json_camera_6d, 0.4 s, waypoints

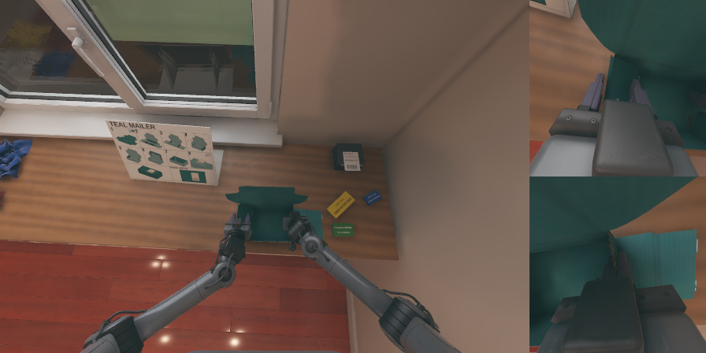R 121 181 963, 0 -5 100, 100 0 0, 7. L -98 170 911, 4 -37 93, 100 1 -4, 49. Base. Head 0 69. Camera 1723, 0 -36 -93
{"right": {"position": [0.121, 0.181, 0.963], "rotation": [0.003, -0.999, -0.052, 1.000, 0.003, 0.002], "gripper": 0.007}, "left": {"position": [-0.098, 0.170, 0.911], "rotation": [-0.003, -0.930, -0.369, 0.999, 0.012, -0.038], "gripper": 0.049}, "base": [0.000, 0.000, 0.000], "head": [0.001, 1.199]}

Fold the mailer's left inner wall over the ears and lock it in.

{"right": {"position": [0.122, 0.182, 0.968], "rotation": [-0.002, -0.999, -0.043, 1.000, -0.002, 0.003], "gripper": 0.001}, "left": {"position": [-0.103, 0.177, 0.925], "rotation": [0.024, -0.936, -0.352, 1.000, 0.027, -0.002], "gripper": 0.050}, "base": [0.000, 0.000, 0.000], "head": [0.003, 1.199]}
